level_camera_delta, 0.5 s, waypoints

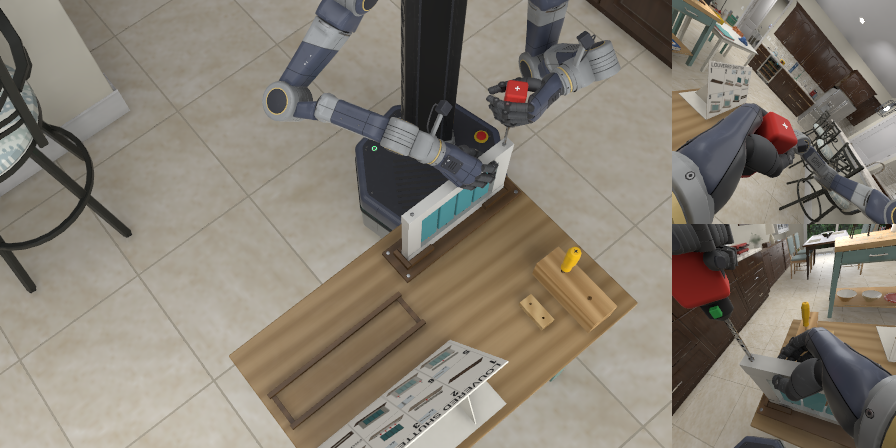R 218 1544 848, 56 70 43, 62 -1 -79, 20, tips 16 30 124, 22 65 125, 5 65 125, -12 65 122, -28 65 109. L 218 1346 888, -98 10 18, 18 1 98, 4, tips 15 -32 122, 20 -55 124, 5 -47 121, -12 -52 120, -28 -66 108. Base. Camera 1779, -7 91 41, 100 8 0

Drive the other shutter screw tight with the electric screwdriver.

R500502500500500501485t503529488i499485495m500492497r500495499l500498500 L500506500500500500496t500483495i500512496m500500500r500502499l501501500 B500500500
